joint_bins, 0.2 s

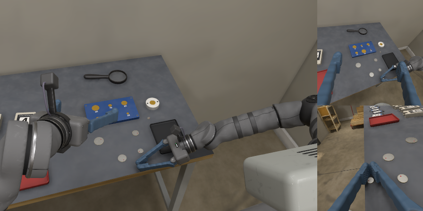R joints 74 35 -111 102 -8 15 -116, 455 81 18, 3 93 -37, 100 -3 0, 0. L joints 42 68 -7 143 -128 93 7, 452 235 344, 71 -43 -56, -49 -87 5, 124. Camera -3 270 854, 61 -30 -73, -34 -93 10

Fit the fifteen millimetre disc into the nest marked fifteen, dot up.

128 132 128 129 126 131 127 0 128 128 128 128 128 128 128 255
